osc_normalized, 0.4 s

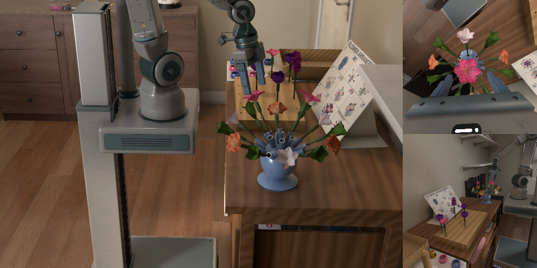R 347 -108 298, 21 -12 -97, 50 87 0, 83. Base. Camera 242 -1600 889, -3 89 -45, 100 4 0

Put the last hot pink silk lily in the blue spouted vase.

[0.053, 0.515, 0.088, 0.065, -0.046, -0.301, -0.51, 0.000, 0.000, 0.000]
